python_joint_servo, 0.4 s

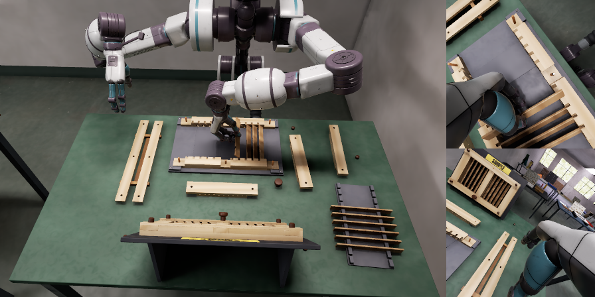R joints 32 70 38 133 77 -100 30, 501 -459 279, 0 0 -100, 100 0 0, 119, tips 21 -14 152, 30 130 154, 6 130 155. L joints 133 17 -107 118 95 -81 8, 497 -31 65, 1 71 -71, 0 71 71, 0, tips 22 -48 153, 34 -68 155, 10 -69 154. Torso joints 374. Base. Camera 1410 -53 1055, -64 -2 -76, -3 100 0
right.servo_j([0.556, 1.223, 0.655, 2.329, 1.352, -1.749, 0.525])
right.gripper.move(0.119)
right.move_thumb(0.021, -0.014, 0.152)
right.move_index(0.030, 0.130, 0.154)
right.move_middle(0.006, 0.130, 0.155)
left.servo_j([2.325, 0.294, -1.873, 2.053, 1.650, -1.406, 0.139])
left.gripper.move(0.000)
left.move_thumb(0.022, -0.048, 0.153)
left.move_index(0.034, -0.068, 0.155)
left.move_middle(0.010, -0.069, 0.154)
torso.move(0.374)
base.move(0.000, 0.000, 0.000)

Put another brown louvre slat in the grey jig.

right.servo_j([0.556, 1.223, 0.654, 2.329, 1.352, -1.748, 0.525])
right.move_thumb(0.021, -0.013, 0.152)
left.servo_j([2.322, 0.294, -1.883, 2.070, 1.603, -1.392, 0.159])
left.move_thumb(0.024, -0.063, 0.147)
left.move_index(0.032, -0.060, 0.152)
left.move_middle(0.009, -0.061, 0.150)
